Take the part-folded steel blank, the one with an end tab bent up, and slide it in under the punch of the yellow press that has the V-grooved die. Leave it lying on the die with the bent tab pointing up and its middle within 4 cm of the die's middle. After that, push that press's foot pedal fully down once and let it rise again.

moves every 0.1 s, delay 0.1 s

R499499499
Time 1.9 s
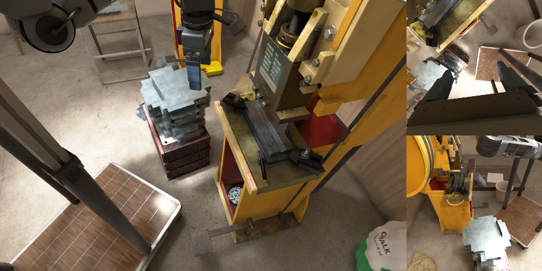C553 R497590365503600501477502403094e472542450

R499506502501498499500
R498519506502496497496
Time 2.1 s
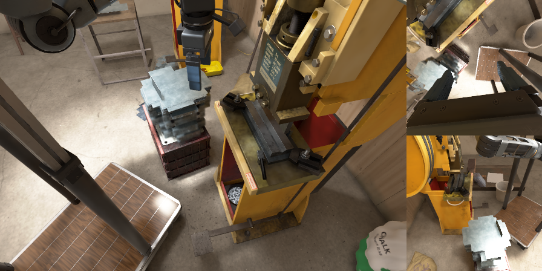C553 R497591365503600501478502403094e472542450

R497532512504492494500
R495542518507489492493e495508508
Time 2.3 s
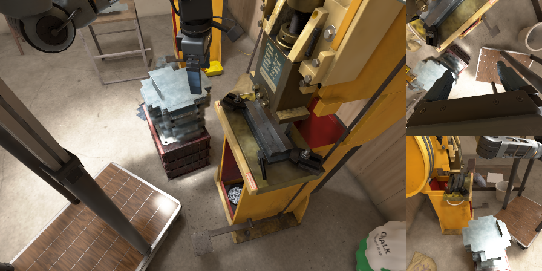C553 R497596367506600503482504402094e472544451

R493543522509488491500
R491537525509487491491
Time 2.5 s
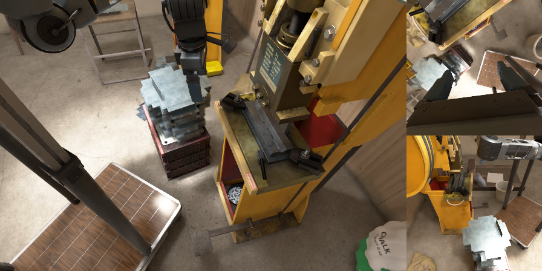C553 R496606371512599510491511401094e471546453

R491530526510486491500
R491525527510486491497
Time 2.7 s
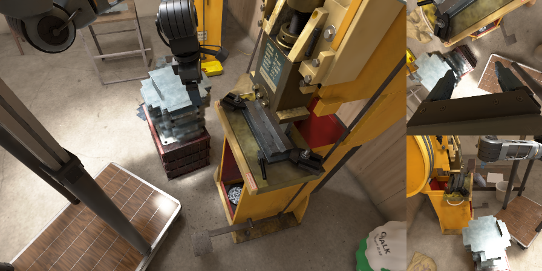C553 R494614377517597518502518402085e470547454

R491520526510486492500
R491517527510486492500
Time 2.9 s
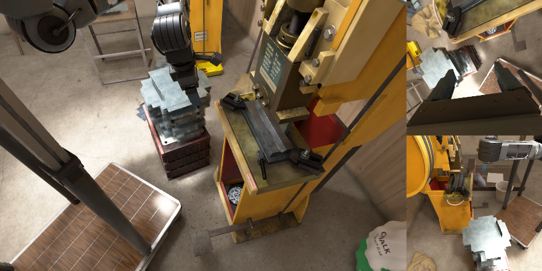C553 R492620383520594527514525404082e470548454

R491514525510486492500e504499495
R491513525510486493496e505487491
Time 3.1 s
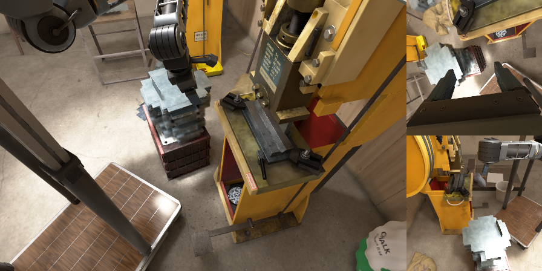C553 R490624389522590536526530408082e470549454

R491512525509485493500e505485489
R490512524508484493497e505497492
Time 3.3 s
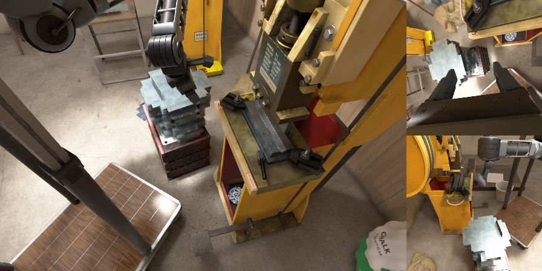C553 R489627394522586545537535414078e471547453

R488513523508484494500e506500493
R487514523507484494500e506496491
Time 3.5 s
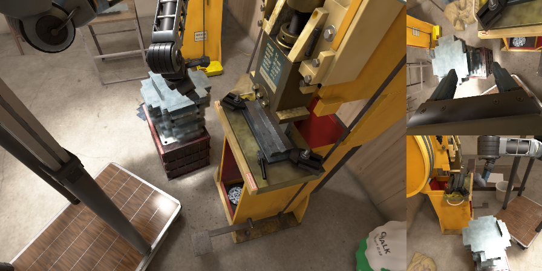C553 R486630400521583553549538422075e472545451

R486514522506483494500e504503496
R485516521505482494496e503510500
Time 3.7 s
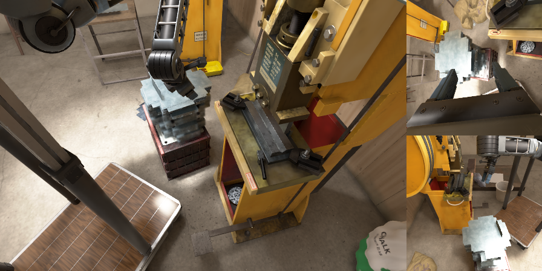C553 R484633405518579559560539430075e473545449

R484517521505482494500e503511499
R483516520505483494497
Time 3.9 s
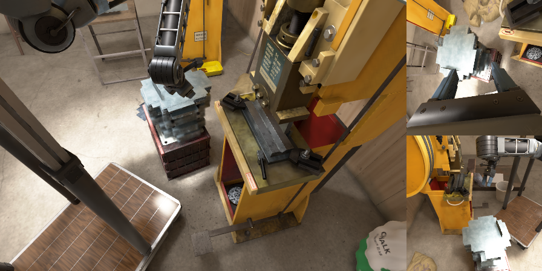C553 R480638409512576564571538441071e474547449

R482516519504483495500
R482517519503482495500e495516510
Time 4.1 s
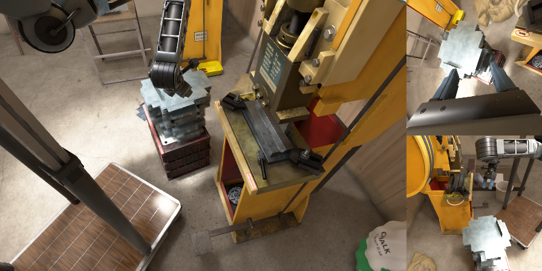C553 R477641414507573568579537452068e474550450

R482516519503482494500e495510508
R482515518503483494496e493512510
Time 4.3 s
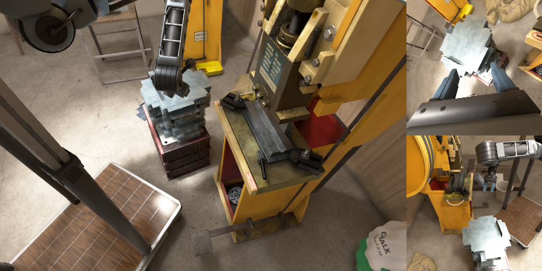C553 R473645418500572570587534464068e473553452

R482514518503483494500e489515515
R482513518503482494500e487514516
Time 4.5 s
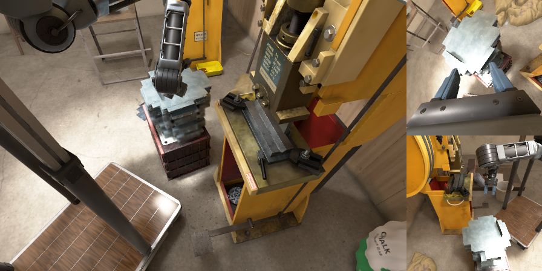C553 R469649422495570571592531476064e472556454

R481513517503482494500
R481512517503483494495
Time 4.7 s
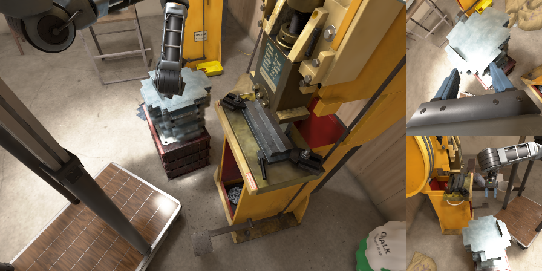C553 R465652426488569571596527490064e469559457

R482511518504483494500
R482510517504483494500
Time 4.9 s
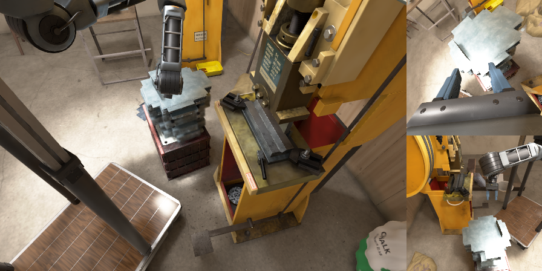C553 R461655430482568571597523503059e465562461

R482509517504483494500
R482508517505483493496
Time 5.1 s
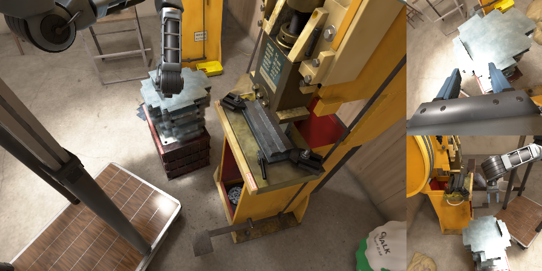C553 R457658434476567570597518516059e462565464

R483507516505483493500
R483507516505484494500e482506512
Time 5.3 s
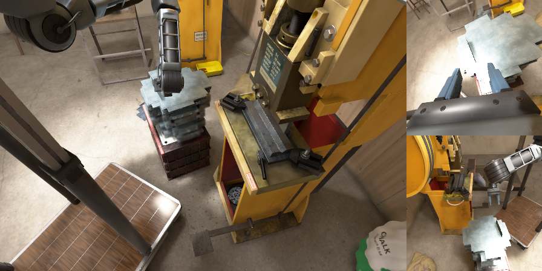C553 R454660438470566569595512529055e457567467

R486505514504486495500e484503510
R490503510503490496500e488502507
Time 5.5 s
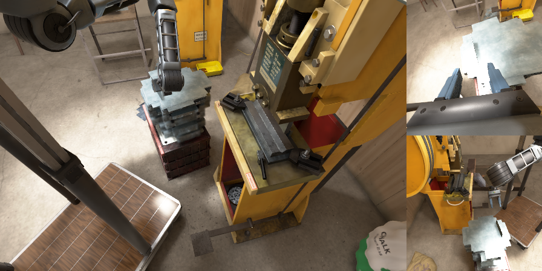C553 R450661441465565568591507541055e453569470

R493501505502494498500
hold
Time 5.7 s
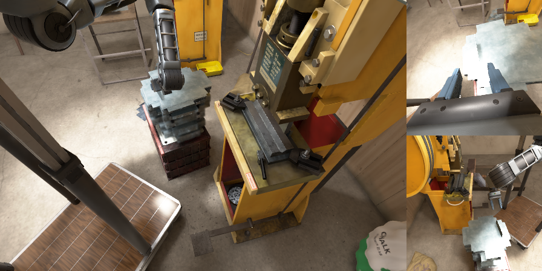C553 R448662443462564566588504547055e450569472

R499499500
hold
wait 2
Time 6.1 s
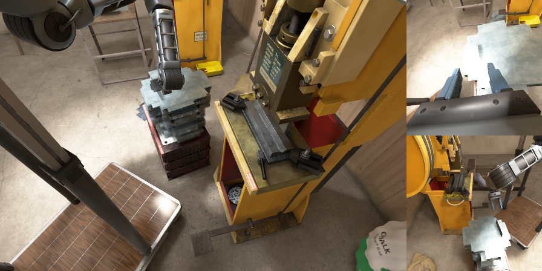C553 R448662444461564566588504548055e449569472

R500498499
R500497499
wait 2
